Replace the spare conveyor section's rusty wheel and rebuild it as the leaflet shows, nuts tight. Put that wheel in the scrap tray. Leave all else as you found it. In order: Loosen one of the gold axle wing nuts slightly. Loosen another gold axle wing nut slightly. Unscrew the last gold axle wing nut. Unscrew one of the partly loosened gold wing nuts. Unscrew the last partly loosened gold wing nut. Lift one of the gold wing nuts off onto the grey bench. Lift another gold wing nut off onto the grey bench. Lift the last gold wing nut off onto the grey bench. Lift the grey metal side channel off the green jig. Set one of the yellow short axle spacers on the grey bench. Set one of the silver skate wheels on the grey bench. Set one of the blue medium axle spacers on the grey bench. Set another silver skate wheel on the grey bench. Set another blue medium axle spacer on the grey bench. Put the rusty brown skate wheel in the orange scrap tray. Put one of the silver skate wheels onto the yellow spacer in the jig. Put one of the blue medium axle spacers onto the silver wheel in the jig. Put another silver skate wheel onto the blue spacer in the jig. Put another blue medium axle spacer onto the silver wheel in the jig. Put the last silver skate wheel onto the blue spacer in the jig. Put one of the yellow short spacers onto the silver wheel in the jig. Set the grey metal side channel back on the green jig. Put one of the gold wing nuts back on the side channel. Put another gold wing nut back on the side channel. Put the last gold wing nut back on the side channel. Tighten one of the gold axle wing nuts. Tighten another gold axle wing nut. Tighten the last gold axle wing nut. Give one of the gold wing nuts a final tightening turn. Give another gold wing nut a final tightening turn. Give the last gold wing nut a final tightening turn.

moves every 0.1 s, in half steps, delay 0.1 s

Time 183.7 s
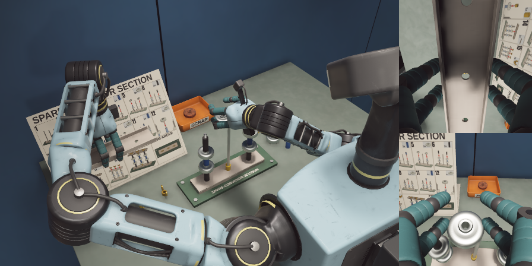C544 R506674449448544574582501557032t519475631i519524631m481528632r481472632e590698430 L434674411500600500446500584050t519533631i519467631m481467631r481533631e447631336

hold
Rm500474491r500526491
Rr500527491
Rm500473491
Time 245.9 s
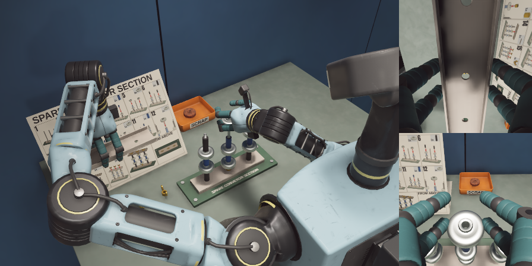C544 R510679452453544576585500553032t519476631i519524631m481528631r481472632e594704425 L434674411500600500446500584049t519533631i519467631m481467631r481533631e447631336

R502510498m500461483r500537483
R502512498m500461482r500538483
R504512498m500460482
R504512500r500539482
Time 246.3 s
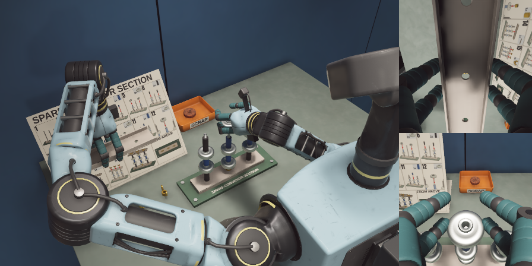C544 R510681452453544576585499553032t519476631i519524631m481528631r481472632e595705424 L434674411500600500446500584049t519533631i519467631m481467631r481533631e447631336

R504512500
hold
Rr500540482
hold
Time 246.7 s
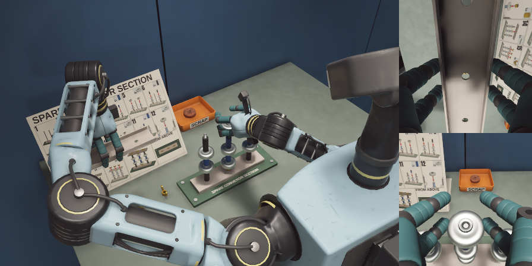C544 R510684452453544576585500553032t519476631i519524631m481528631r481472632e596706424 L434674411500600500446500584049t519533631i519467631m481467631r481533631e447631336

Rr500540481
hold
R504500498
R504512498e508500504
R504526498
R504536498
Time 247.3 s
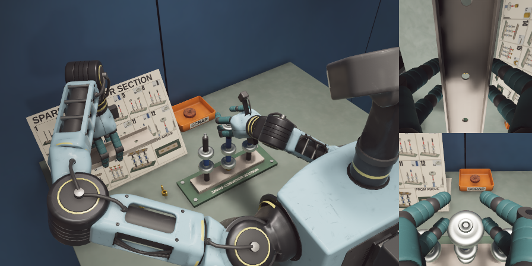C544 R510684452453544576585500553032t519476631i519524631m481528632r481472632e597706424 L434674411500600500446500584049t519533631i519467631m481467631r481533631e447631336

R504538498
R504530498
R504522498
hold
